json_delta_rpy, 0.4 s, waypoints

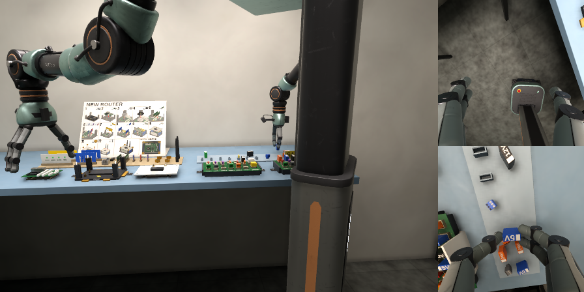R 180 -613 66, 1 -1 -100, 44 -90 2, 24, tips 0 -21 145, 12 20 146, -12 20 146. L 545 237 156, 0 0 -100, 0 -100 0, 126, tips 0 75 145, 12 -74 147, -12 -74 147. Base. Camera -186 606 334, 48 -85 -21, -87 -49 -1

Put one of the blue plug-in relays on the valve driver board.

{"right": {"position": {"x": 25.4, "y": 53.0, "z": 17.8}, "rotation": {"roll": 0.3, "pitch": 0.3, "yaw": 43.9}, "grip": 0.07, "thumb": {"thumb_x": 0.0, "thumb_y": 3.0, "thumb_z": -1.0}, "index": {"index_x": 0.0, "index_y": -1.4, "index_z": -0.5}, "middle": {"middle_x": 0.0, "middle_y": -1.8, "middle_z": -0.7}}, "left": {"position": {"x": 0.2, "y": 0.1, "z": -0.2}, "rotation": {"roll": -0.1, "pitch": -0.1, "yaw": 0.0}}, "base": {"forward": -0.1, "left": 0.0, "turn_left": 0.0}}
